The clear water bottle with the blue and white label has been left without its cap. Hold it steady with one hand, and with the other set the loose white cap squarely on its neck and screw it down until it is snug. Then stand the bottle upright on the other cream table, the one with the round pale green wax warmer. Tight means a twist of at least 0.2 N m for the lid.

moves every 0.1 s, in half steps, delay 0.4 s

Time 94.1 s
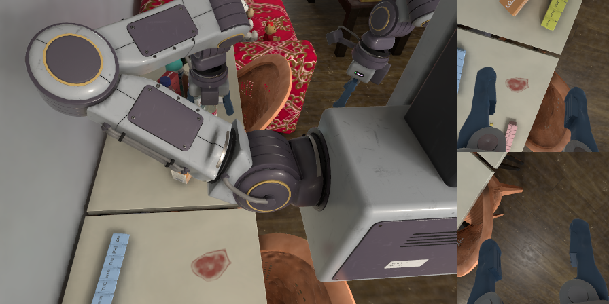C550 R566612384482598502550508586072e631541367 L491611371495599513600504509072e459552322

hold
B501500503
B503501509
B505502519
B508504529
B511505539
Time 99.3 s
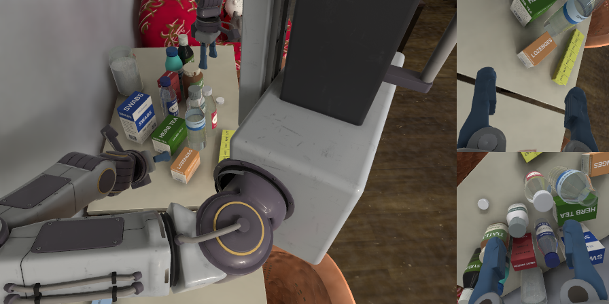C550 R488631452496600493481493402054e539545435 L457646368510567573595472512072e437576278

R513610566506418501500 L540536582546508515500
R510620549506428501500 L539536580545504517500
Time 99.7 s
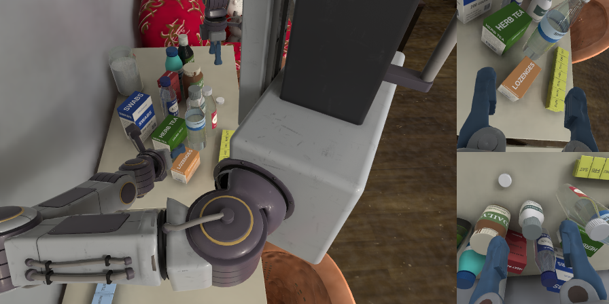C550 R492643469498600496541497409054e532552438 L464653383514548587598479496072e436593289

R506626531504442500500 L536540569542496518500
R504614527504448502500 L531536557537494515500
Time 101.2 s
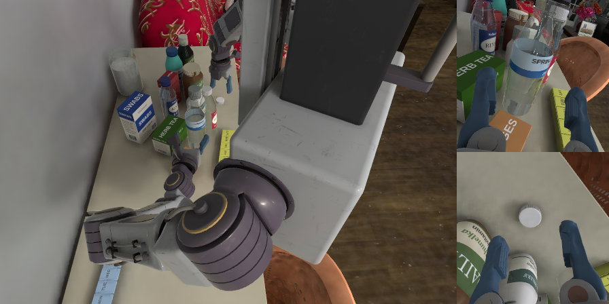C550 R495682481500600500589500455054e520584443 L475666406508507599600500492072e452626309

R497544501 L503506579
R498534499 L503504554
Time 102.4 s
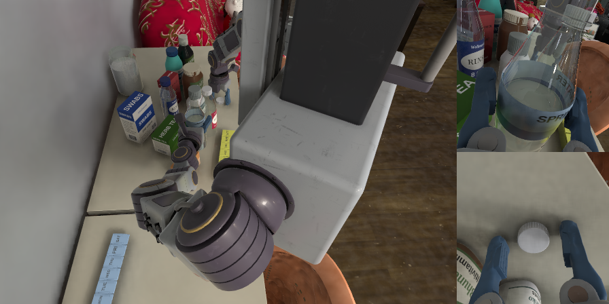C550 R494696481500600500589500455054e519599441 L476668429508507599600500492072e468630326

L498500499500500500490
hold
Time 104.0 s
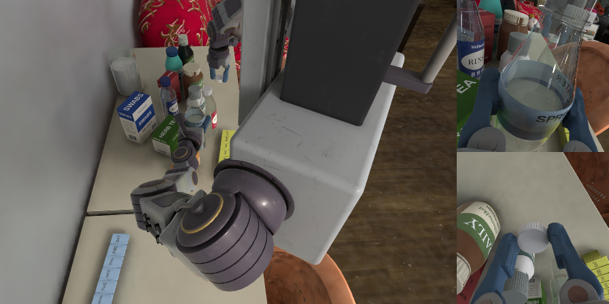C550 R494665481499600501594501466030e522567440 L476668429508507599600500492065e468630326

R469442397496480498500e503434447
R465464386498480499500e498446449
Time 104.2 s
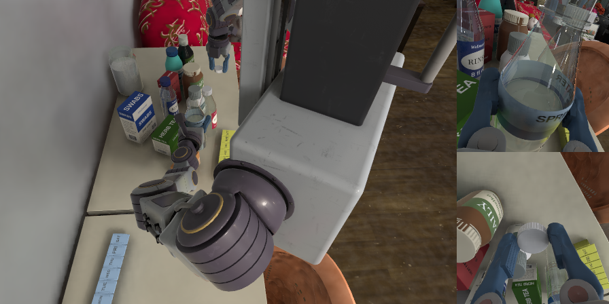C550 R493654479499600501595501470030e523558437 L476668429508507599600500492065e468630326

R463484378498482499500
R463496374498482499500
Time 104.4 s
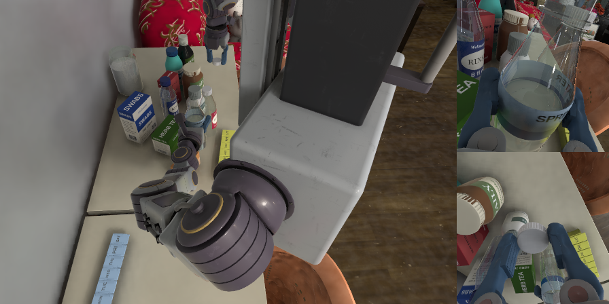C550 R491646474499600501597501475030e524551432 L476668429508506599600500492065e468630326

R463504374498484499500
R462506376498484499500
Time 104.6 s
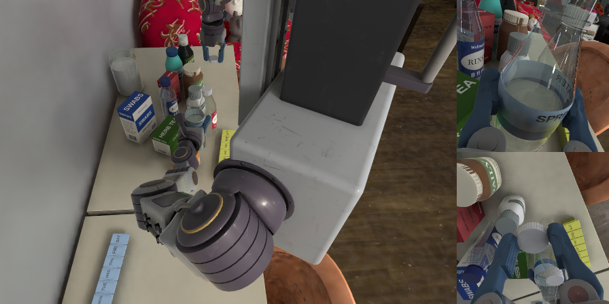C550 R488641465499600500598501481030e524546428 L476668429508506599600500492065e468630326

R465508379498484499500
R468506390498486499500
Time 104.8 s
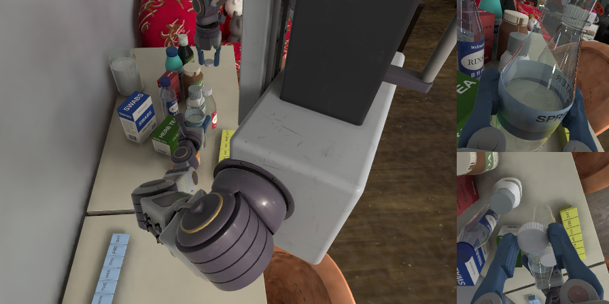C550 R485640455500600500599500486030e522543424 L476668429508506599600500492065e468630326

R476504417500488500500
R483502446
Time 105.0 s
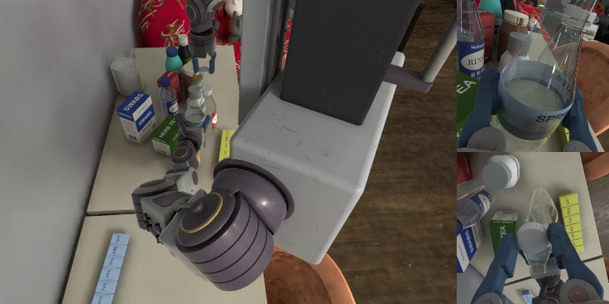C550 R482640444500600500600500491030e520541419 L476668429508506599600500492065e468630326

R492502473
hold
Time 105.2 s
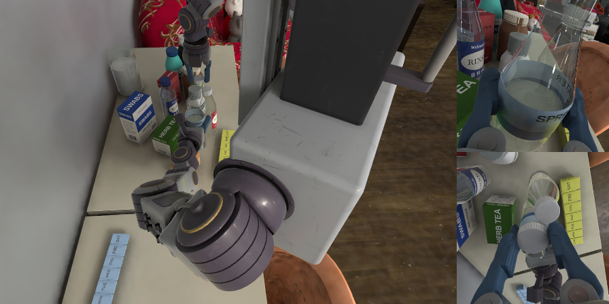C550 R478641434500600500600500495030e518540415 L476668429508506599600500492065e468630326

hold
hold
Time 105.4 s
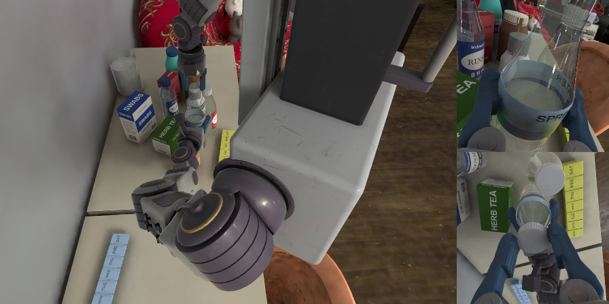C550 R476641427500600500600500499030e516540413 L476668429508506599600500492065e468630326

R501510498
R501518498
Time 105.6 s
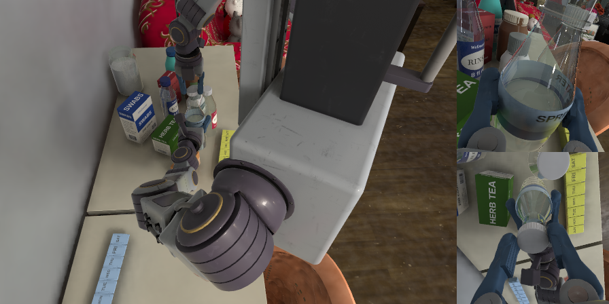C550 R476641425500600500600500500030e516540412 L476668429508506599600500492065e468630326

R499526497
R499528497
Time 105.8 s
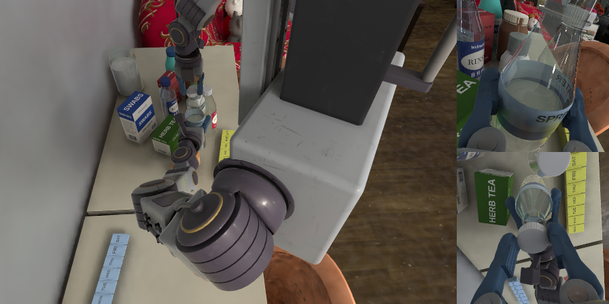C550 R476641425500600500600500500030e516540412 L476668429508506599600500492065e468630326

R501530498
R500528500
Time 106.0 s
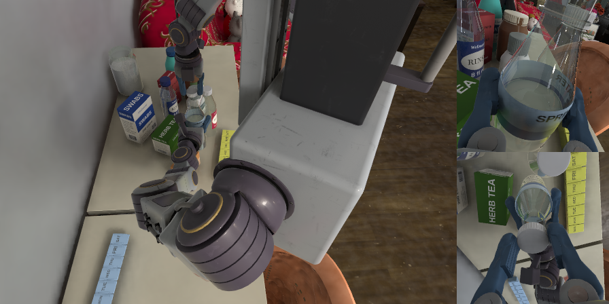C550 R476642425500600500600500500030e515541412 L476668429508506599600500492065e468630326

hold
R500508500
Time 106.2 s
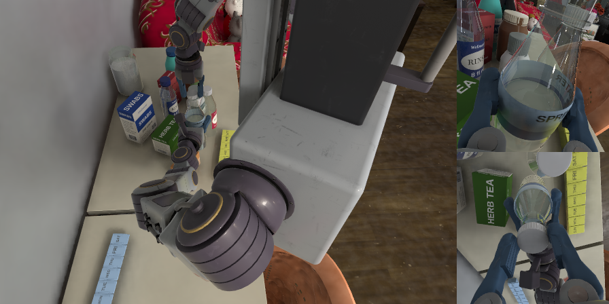C550 R476644425500600500600500500030e514542413 L476668429508506599600500492065e468630326

hold
hold
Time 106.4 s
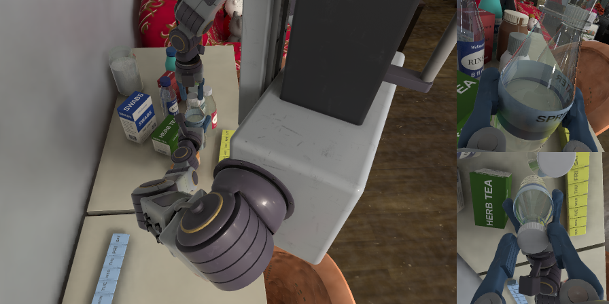C550 R476647425500600500600500500030e513543413 L476668429508506599600500492065e468630326

R500508500500544500500e505508521
R498508499500590500500
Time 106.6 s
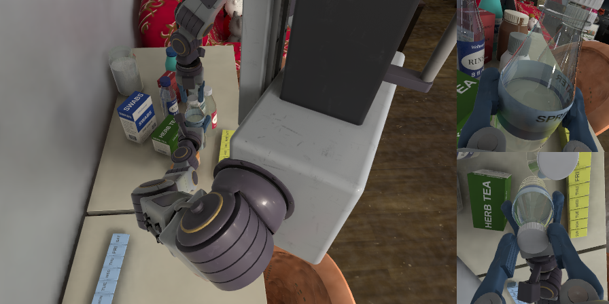C550 R476648425500600500600500500030e513544413 L476668429508507599600500492065e468630326

R500508500500626500500
R500508500499636502500
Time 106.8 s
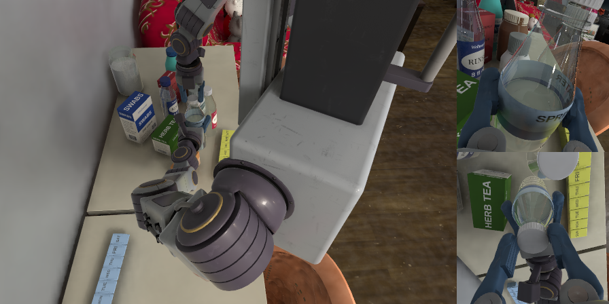C550 R476648425500600500600500500030e513544413 L476668429508507599600500492065e468630326

R500506500499640502500
R500506500500640500500
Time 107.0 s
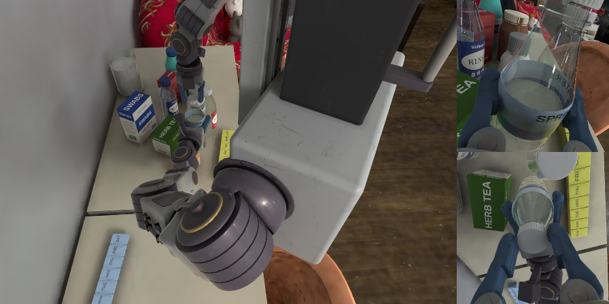C550 R476648425500600500599500488030e513544415 L476668429508507599600500492065e468630326

R498506499500640500500 L500500500
R498506499500640500500
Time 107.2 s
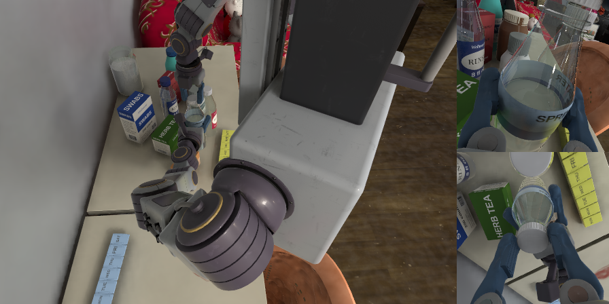C550 R476648425500600500588500452030e515545418 L476668429508507599600500492065e468630326

R500506500500642500500
R500506500500642500500
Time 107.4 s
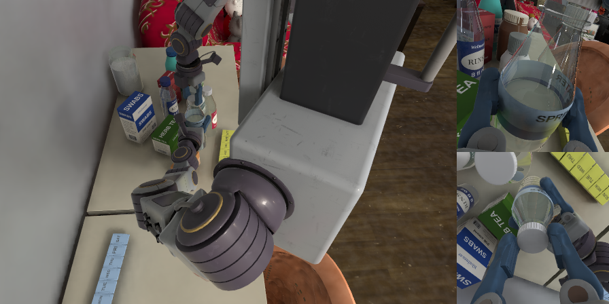C550 R476648425500600500562500421030e516546420 L476668429508507599600500492065e468630326

R500506500502642501500e512524533
R501506498502640501500
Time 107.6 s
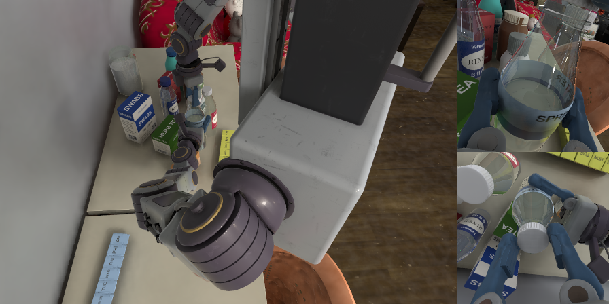C550 R476648425500600500526500403030e516547423 L476668429508507599600500492065e468630326

R500504500502640501500
R500504500500640500500
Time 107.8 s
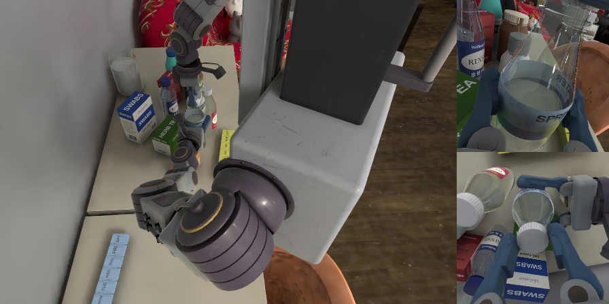C550 R476648425500600500485500401030e517548425 L476668429508507599600500492065e468630326

R500504500500640500500
R500504500500640500500
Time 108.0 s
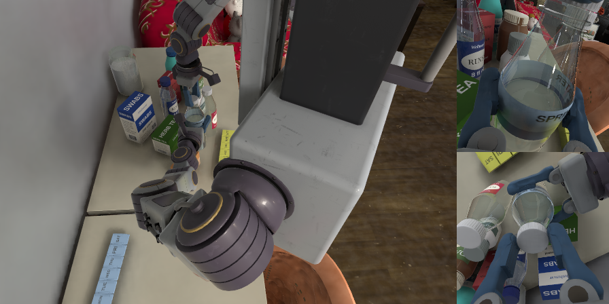C550 R476648425500600500447500415030e518550428 L476668429508506599600500492065e468630326

R500504500500642500500
R500504500500642500500
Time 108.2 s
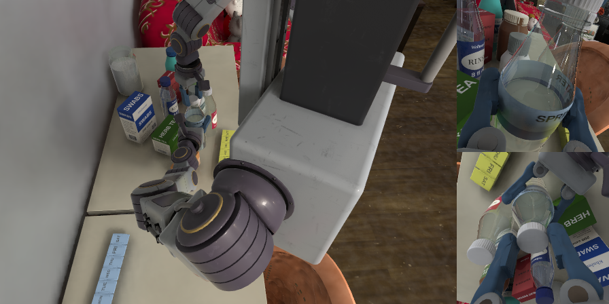C550 R476648425500600500418500443030e519552430 L476668429508506599600500492065e468630326

R500504500500642500500
R501504498502640501500
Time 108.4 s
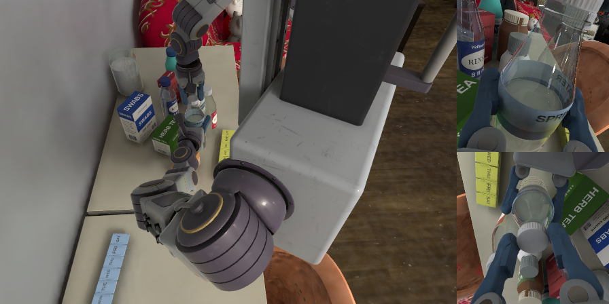C550 R476648425500600500402500480030e520553431 L476668429508507599600500492065e468630326

R501502498502640501500
R501502498500640500500
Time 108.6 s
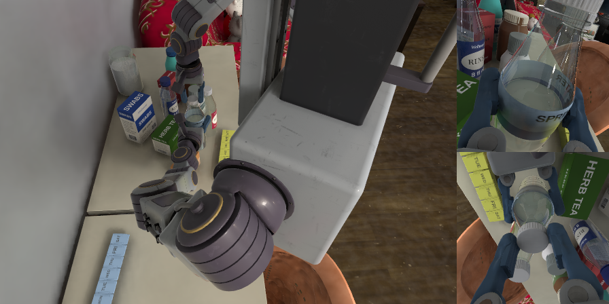C550 R476648425500600500402500521030e520555433 L476668429508507599600500492065e468630326

R500502500500640500500
R498502499500634500500
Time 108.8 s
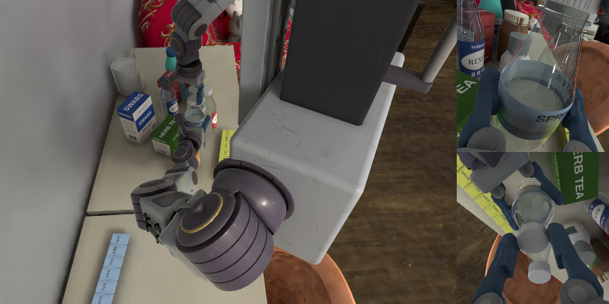C550 R476648425500600500418500558030e521557434 L476668429508507599600500492065e468630326

R498502499500596500500
R500502500500554500500
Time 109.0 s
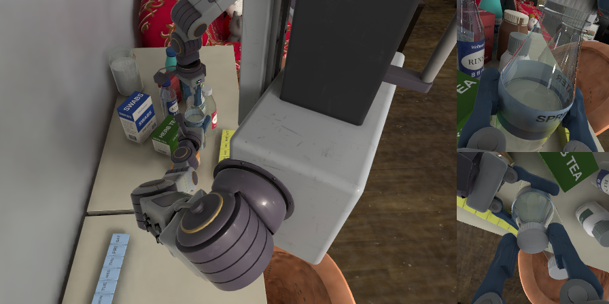C550 R476648425500600500448500585030e521558436 L476668429508506599600500492065e468630326

hold
L501500503500496500490
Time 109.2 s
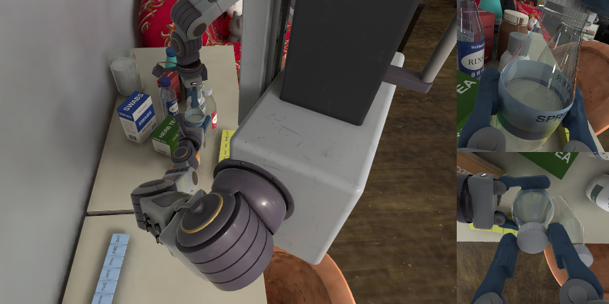C550 R476648425500600500485500599030e522560437 L476668429508507599600500492065e468630326

L500500504500496500490
L500500504500498500490
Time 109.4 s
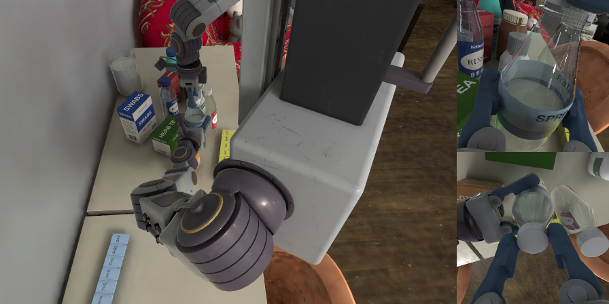C550 R476648425500600500512500599031e522561437 L476668429509507599600500491063e467630326

hold
hold
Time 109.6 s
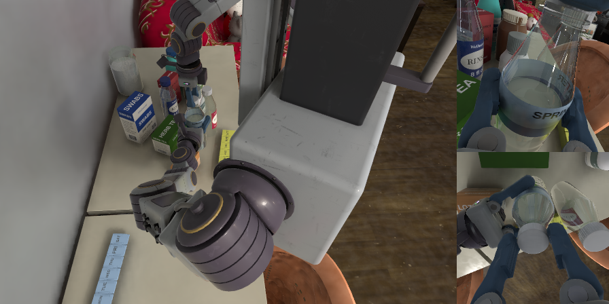C550 R476648425500600501517499599030e522561437 L476668429509507599600500491063e467630326

hold
R499502497498502499520
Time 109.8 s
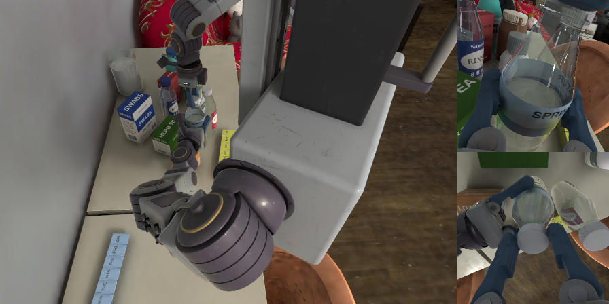C550 R476648425500600501517499599030e522561437 L476668429509507599600500491062e467630326

hold
hold
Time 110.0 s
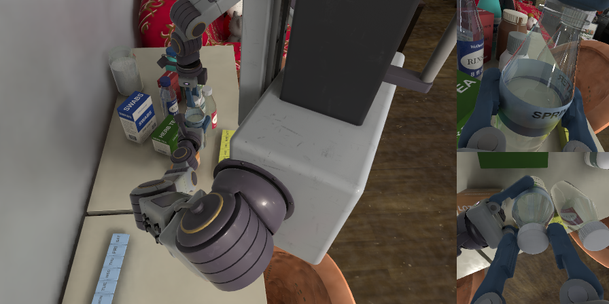C550 R476648425500600501517499599030e522561437 L476668429509507599600500491062e467630326

hold
hold
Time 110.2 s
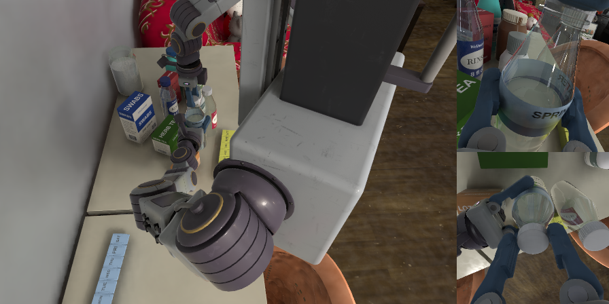C550 R476648425500600501517499598030e522561437 L476668429509507599600500491062e467630326

L500500500
R500486500
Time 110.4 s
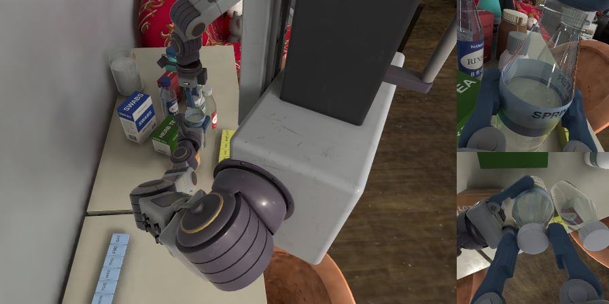C550 R476649425501600500518500598036e521561437 L476668429508507599600500492062e468630326

R500464500
R506438506503500504500
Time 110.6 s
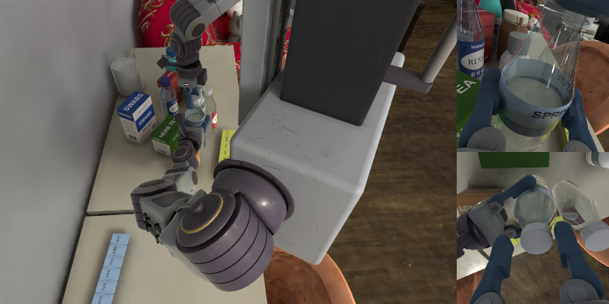C550 R476649425501600500518500598050e521561437 L476668429508507599600500492062e468630326

R514416516507500508500
R529418531513500514500e569462514
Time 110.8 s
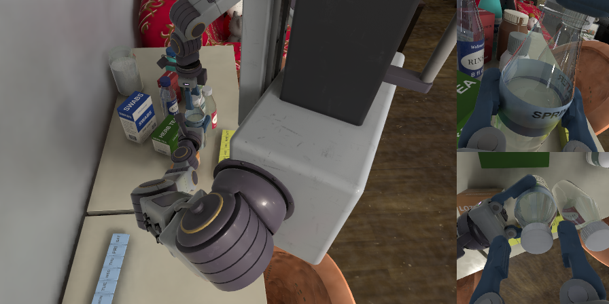C550 R476649425501600500518500598050e522561437 L476668429508507599600500492062e468630326

R544438546521500520500
R556462557528500524500 L500486500
